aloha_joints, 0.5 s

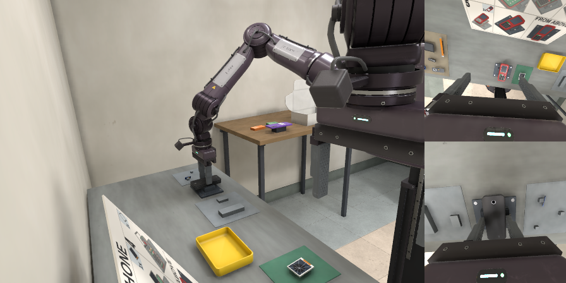R joints -25 124 -19 99 -40 24 -63, 378 -540 48, -1 0 -100, -9 -100 0, 48. L joints 133 19 -120 82 -84 41 145, 527 121 294, 0 0 -100, 0 -100 0, 110. Torso joints 730. Base. Camera 810 267 466, -48 -83 -29, -85 52 -7
[2.318, 0.327, -2.089, 1.429, -1.462, 0.722, 2.524, 1.00, -0.429, 2.164, -0.328, 1.720, -0.690, 0.420, -1.095, 0.43, 0.730, 0.000, 0.000, 0.000]

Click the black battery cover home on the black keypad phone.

[2.317, 0.322, -2.091, 1.422, -1.463, 0.724, 2.521, 1.00, -0.459, 2.155, -0.311, 1.708, -0.684, 0.414, -1.095, 0.41, 0.730, 0.000, 0.000, 0.000]
